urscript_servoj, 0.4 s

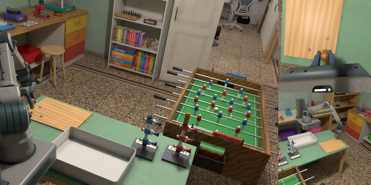R joints -43 58 -18 83 3 46 -67, 579 251 87, 4 -24 -97, -99 -10 -1, 25. Torso joints 576. Base. Camera -711 -593 1011, 87 14 -46, 24 -96 15
servoj([-0.7422, 1.0130, -0.3223, 1.4448, 0.0598, 0.8083, -1.1640])
rq_move(197)
set_torso([0.576])
set_base([0.000, 0.000, 0.0000])

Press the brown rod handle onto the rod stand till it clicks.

servoj([-0.6601, 0.8541, -0.3532, 1.6293, 0.0289, 0.7674, -1.2841])
rq_move(255)
set_torso([0.577])
set_base([0.000, 0.000, 0.0001])
